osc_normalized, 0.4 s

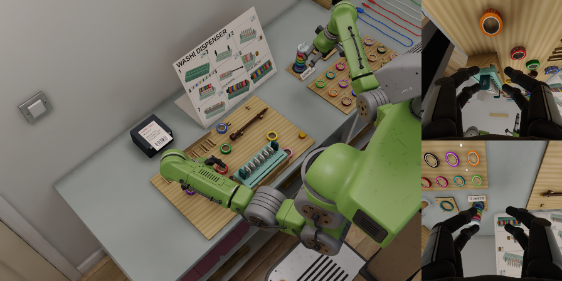R 541 -387 207, 28 0 -96, 0 100 0, 50, tips 18 -33 147, 18 33 147, -18 33 147, -18 -33 147. L 454 174 116, -19 -59 -78, 96 -27 -3, 43, tips 18 29 147, 18 -30 147, -18 -28 147, -18 28 147. Base. Camera -86 640 1462, 42 -33 -84, -68 -74 -5

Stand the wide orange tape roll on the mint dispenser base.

[0.003, 0.006, 0.001, 0.000, 0.000, 0.000, 0.20, 0.000, 0.000, 0.000, 0.000, 0.000, 0.000, 0.000, 0.000, 0.000, 0.000, 0.000, 0.000, 0.031, 0.188, -0.223, -0.213, 0.030, -0.075, 0.32, 0.000, 0.000, 0.000, 0.000, 0.000, 0.000, 0.000, 0.000, 0.000, 0.000, 0.000, 0.000, 0.000, 0.000, 0.000]
